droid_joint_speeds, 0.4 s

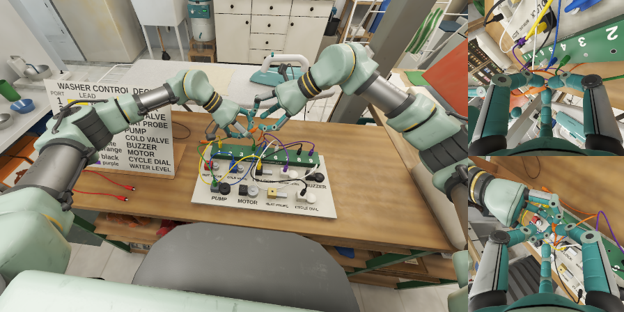R joints 77 31 -66 92 -108 83 -54, 557 -18 1031, 9 65 -76, -1 -76 -65, 35, tips 0 -25 147, 22 13 147, -22 13 147. L joints 74 30 -77 83 -92 69 113, 563 10 954, 0 -71 -70, 0 70 -71, 10, tips 0 12 132, 12 -5 133, -13 -7 133. Torso joints 377. Base. Camera 103 9 1406, 62 7 -78, 12 -99 0

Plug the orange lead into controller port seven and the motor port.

[-0.13, 0.00, -0.04, -0.04, -0.03, -0.11, -0.05, 0.83, 0.000, 0.016, -0.004, -0.014, -0.008, -0.005, 0.014, -0.009, -0.004, 0.00, 0.00, 0.00, 0.00, 0.00, 0.00, 0.00, 1.00, 0.000, 0.000, 0.000, 0.000, 0.000, 0.000, 0.002, -0.002, 0.000, 0.000, 0.000, 0.000, 0.000]
